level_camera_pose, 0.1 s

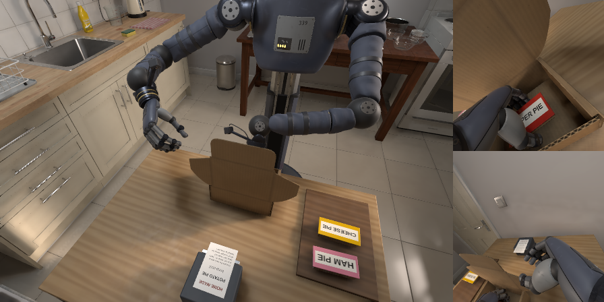R -136 423 501, 77 57 -27, -32 0 -95, 26, tips 15 26 124, 21 68 125, 4 68 125, -12 69 122, -28 70 109. L 54 659 513, 0 100 0, 32 0 95, 66, tips 15 -5 125, 21 -87 125, 4 -87 125, -13 -87 122, -27 -89 109. Camera 680, -1 69 73, 100 1 0
R466606375577557473468500405026t500500500i500500500m500500500r500500500l500500500 L513665378500600500532500595066t500500500i500500500m500500500r500500500l500500500

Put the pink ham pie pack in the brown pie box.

Rt500499500i500499500 L513665378500600500532500595068i500499500m500499500r500499500l499499500
